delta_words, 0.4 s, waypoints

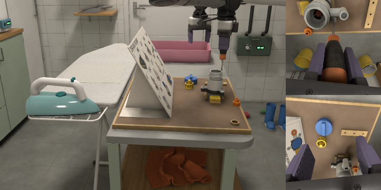R 258 305 1433, 0 100 0, 99 0 14, 70. L 324 287 1229, 0 100 0, 32 0 95, 29. Base. Camera 523, -1 38 93, 100 1 0

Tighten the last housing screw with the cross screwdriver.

R right 0 L left 1 down 4 near 1 cw 27 close 29 B500500500
